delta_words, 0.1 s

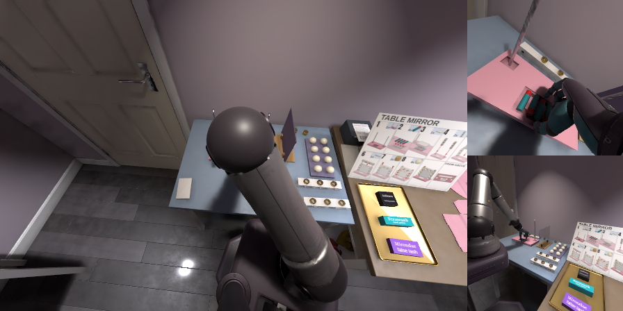R 37 704 456, 0 100 0, 10 0 100, 40, tips 14 9 124, 15 84 125, 7 44 71, -10 41 62, -21 40 56. Base. Camera 745, 0 85 53, 100 0 0

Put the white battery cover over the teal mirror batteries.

R up 13 close 1t500500500i500500500m500499503r500498502l500500502
